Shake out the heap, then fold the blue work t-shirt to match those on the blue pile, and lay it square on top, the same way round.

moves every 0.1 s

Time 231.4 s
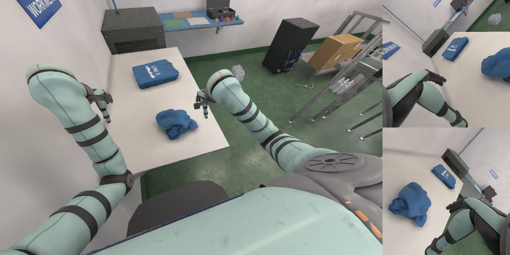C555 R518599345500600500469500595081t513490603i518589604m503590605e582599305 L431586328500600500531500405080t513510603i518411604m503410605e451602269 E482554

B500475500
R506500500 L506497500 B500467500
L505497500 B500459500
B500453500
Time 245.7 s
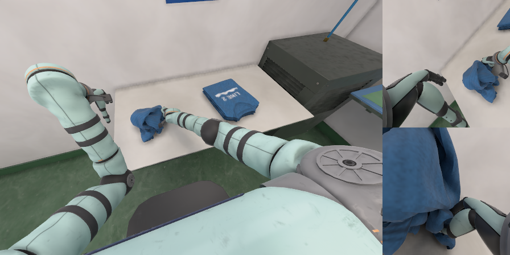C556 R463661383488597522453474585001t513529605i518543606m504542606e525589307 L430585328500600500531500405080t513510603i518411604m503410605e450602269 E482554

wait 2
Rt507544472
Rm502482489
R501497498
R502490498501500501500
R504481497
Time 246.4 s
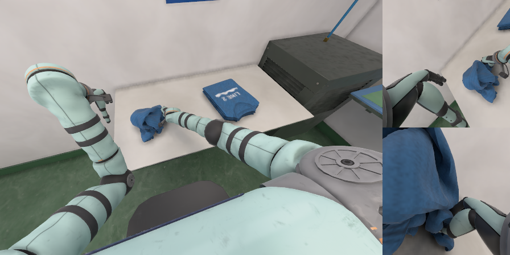C556 R464658383487596523454473585001t512528605i518543606m503541606e529590308 L430585328500600500531500405080t513510603i518411604m503410605e451602269 E482554

R507470495502499501500
R508462494503499502500e538509507
R508459494503499502500
R507459494503499502500
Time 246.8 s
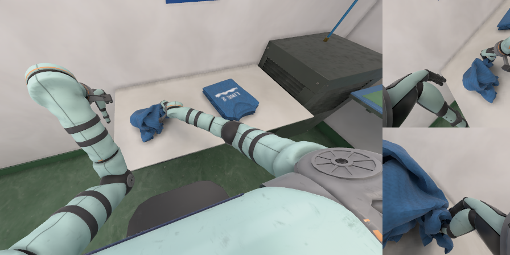C556 R467642381485595527453469583001t512528605i518543606m503541607e545595310 L430585328500600500531500405080t513510603i518411604m503410605e450602269 E482554

R505458494503499502500
R504459494503498501500
R504459494504498502500
R504459494505499503500
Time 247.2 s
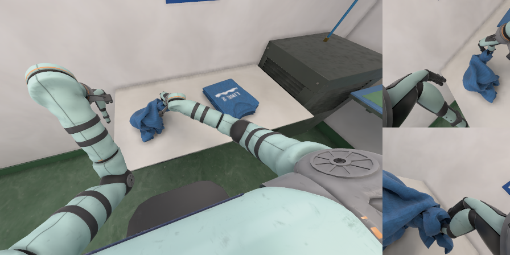C556 R469624379481593532453463580001t513529605i518543606m503541607e554596312 L430585328500600500531500405080t513510603i518411604m503410605e450602269 E482554

R504459493506499504500e513497504
R504459492506499504500e512496504
R504459492506499504500e509496503
R503459492506499504500e507496503
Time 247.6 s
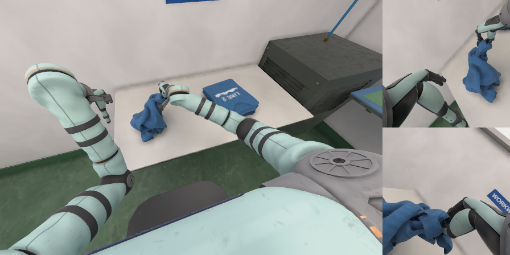C556 R470608376476589539454454576001t513529605i518543606m503542607e559595313 L430585328500600500531500405080t513510603i518411604m503410605e450602269 E482554

R503460492506499504500e506496504
R503460492506499504500e505495505
R503460492506499503500
R504459492506499503500
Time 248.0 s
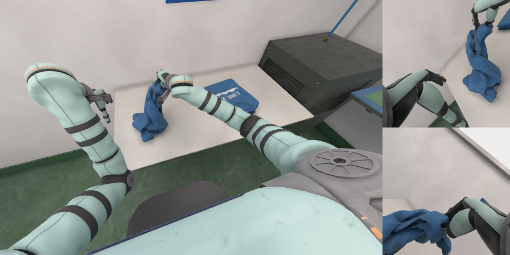C556 R472588373470583547456444570001t513529605i518543606m503542607e561592315 L430585328500600500531500405080t513510603i518411604m503410605e450602269 E482554

R503459491506499504500
R503460491506499504500
R502467492505499503500
R501477494504499502500
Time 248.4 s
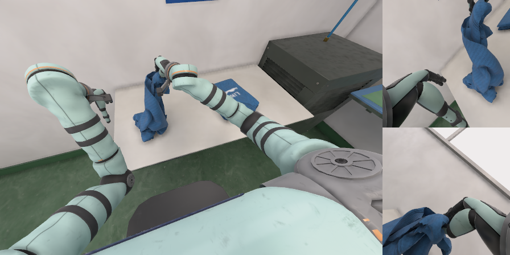C556 R473573370465577553458436565001t512529605i518543606m503542607e562590317 L430585328500600500531500405080t513510603i518411604m503410605e450602269 E482554

R501488497
hold
R500498499
hold
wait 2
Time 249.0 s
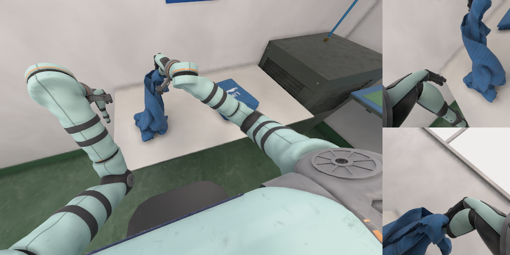C556 R473572370465576554458436564001t512529605i518543606m503542607e562589317 L430585328500600500531500405080t513510603i518411604m503410605e450602269 E482554

R500497498
Re501497502
R500497498
hold
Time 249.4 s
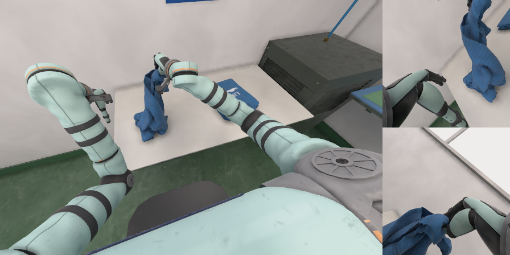C556 R473571370465576554458436564001t512529605i518543606m503542607e562589317 L430585328500600500531500405080t513510603i518411604m503410605e450602269 E482554

hold
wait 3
R500489497502500501500
R500477496503500502500
R500465495505500503500
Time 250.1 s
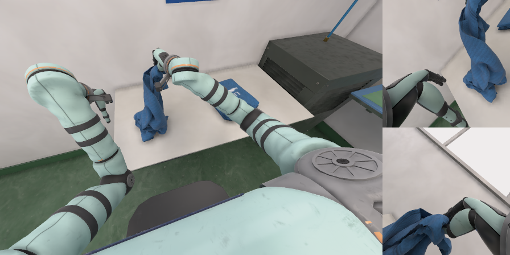C556 R473567369463575555459434562001t512529605i518543606m503542607e561587318 L430585328500600500531500405080t513510603i518411604m503410605e450602269 E482554

R500456494506500504500
R499453494506500504500e492482510
R499452494507500505500e492480511
R500452494507500505500e491481510
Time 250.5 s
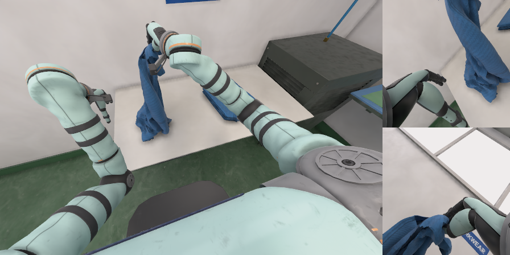C556 R472547367459567562463426556001t512529605i518543606m503542607e557580322 L430585328500600500531500405080t513510603i518411604m503410605e450602269 E482554

R500452493507500504500e490481509
R499452493507500504500e490479509
R499452493507500505500e490478508
R500453494506500505500e490477507
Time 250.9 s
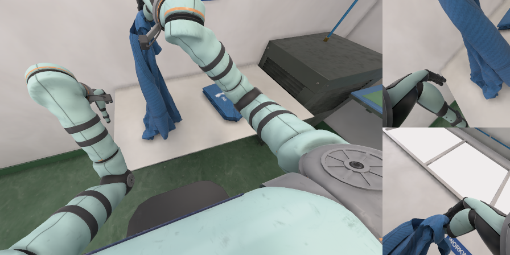C556 R472523365454556569469417547001t512529605i518543606m503542607e553571326 L430585328500600500531500405080t513510603i518411604m503410605e450602269 E482554

R500453494506500504500e490475507
R500453493506500504500e489475506
R500452493506500504500e491472506
R500452494505500503500
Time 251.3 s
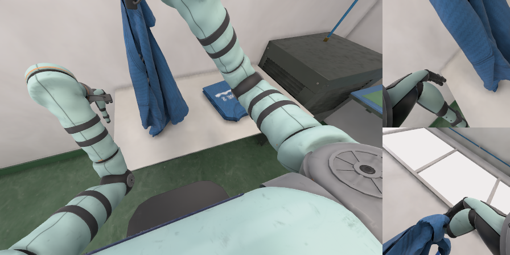C556 R472503363452548573474412540001t512529605i518543606m503542607e548559329 L430585328500600500531500405080t513510603i518411604m503410605e450602269 E482554

R500452494505500503500
R500452493505500503500
R500453493505500503500
R500452493505500504500
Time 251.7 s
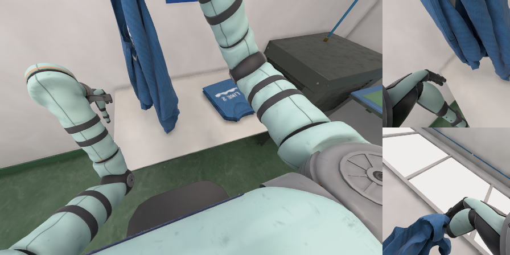C556 R471482361450541576477409534000t512529605i518543606m503542607e543545330 L430585328500600500531500405080t513510603i518411604m503410605e450602269 E482554

R500452493505500504500
R500452493506500504500e496469497
R501454493506500503500
R501463494504500503500
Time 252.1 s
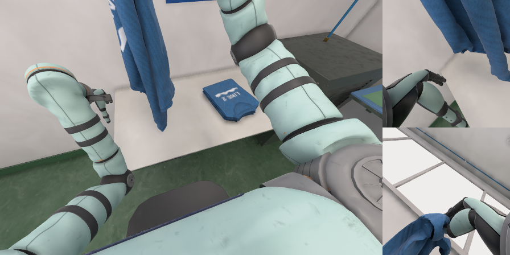C556 R471462359448533579481406527000t512529605i518543606m503542607e540531328 L430585328500600500531500405080t513510603i518411604m503410605e450602269 E482554

R501473495503500502500i495469479m503481487
R501485497502500501500
hold
hold
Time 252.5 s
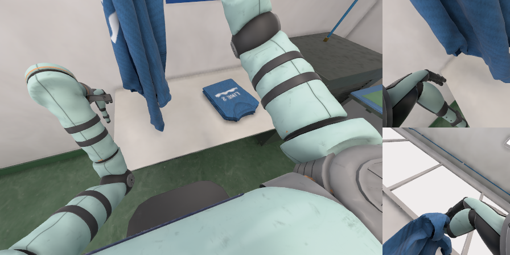C556 R471457359448531579483405526000t512529605i518543606m503542607e539526327 L430585328500600500531500405080t513510603i518411604m503410605e450602269 E482554

hold
hold
hold
hold
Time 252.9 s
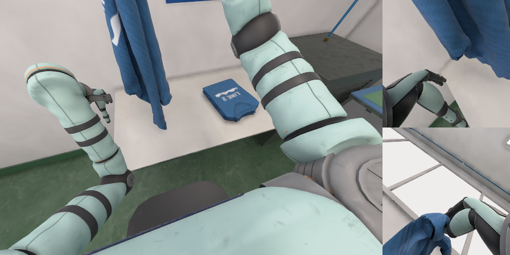C556 R471457359447531579483405526000t512529605i518542606m503542607e539526327 L430585328500600500531500405080t513510603i518411604m503410605e450602269 E482554

hold
hold
hold
hold
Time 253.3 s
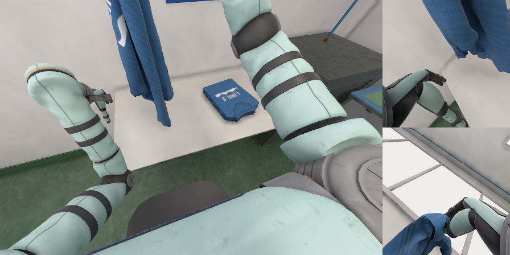C556 R471457359447531579483405526000t512529605i518542606m503542607e539526327 L430585328500600500531500405080t513510603i518411604m503410605e450602269 E482554

hold
hold
hold
hold
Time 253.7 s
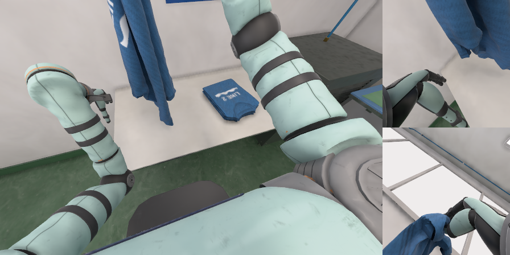C556 R471457359447531579483405526000t512529605i518542606m503542607e539526327 L430585328500600500531500405080t513510603i518411604m503410605e450602269 E482554

hold
hold
hold
hold
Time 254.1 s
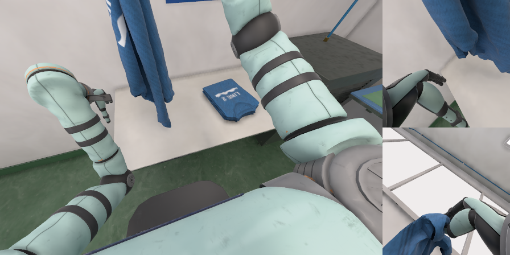C556 R471457359447531579483405526000t512529605i518542606m503542607e539526327 L430585328500600500531500405080t513510603i518411604m503410605e450602269 E482554

hold
hold
hold
hold
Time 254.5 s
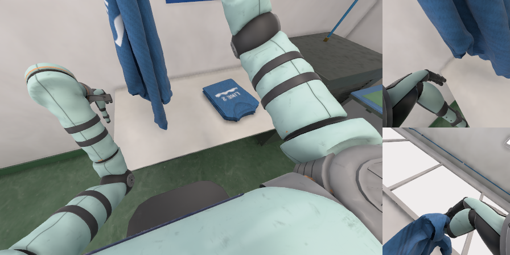C556 R471457359447531579483405526000t512529605i518542606m503542607e539526327 L430585328500600500531500405080t513510603i518411604m503410605e450602269 E482554

hold
hold
hold
hold
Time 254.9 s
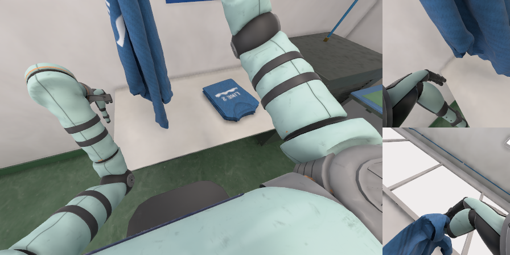C556 R471457359447531579483405526001t511529605i518542606m503542607e539526327 L430585328500600500531500405080t513510603i518411604m503410605e450602269 E482554

hold
hold
hold
hold
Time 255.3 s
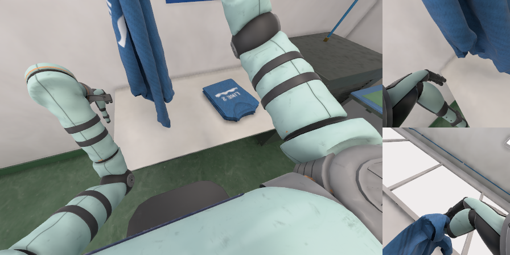C556 R471457359447531579483405526001t511529605i518542606m503542607e539526327 L430585328500600500531500405080t513510603i518411604m503410605e450602269 E482554

hold
hold
hold
hold
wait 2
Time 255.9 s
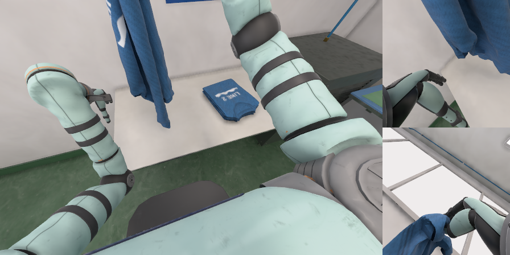C556 R471457359447531579483405526001t511529605i518542606m503542607e539526327 L430585328500600500531500405080t513510603i518411604m503410605e450602269 E482554

hold
hold
hold
hold
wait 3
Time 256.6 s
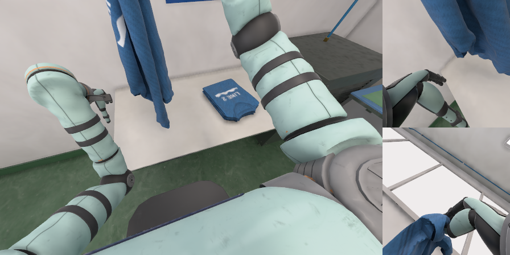C556 R471457359447531579483405526001t511529605i518542606m503542607e539526327 L430585328500600500531500405080t513510603i518411604m503410605e450602269 E482554

E507488
E522462
E540430
E553406
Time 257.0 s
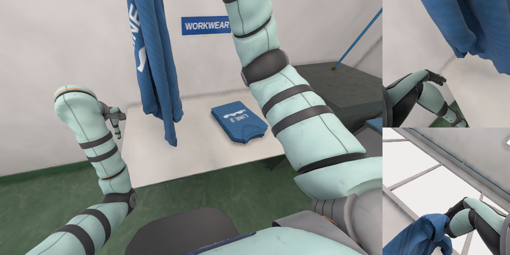C545 R485461359456531584486405527001t511529605i518542606m503542607e549530320 L441589332500600500521500402080t513510603i518411604m503410605e455606272 E488543

E556399
E548414
E530446
hold
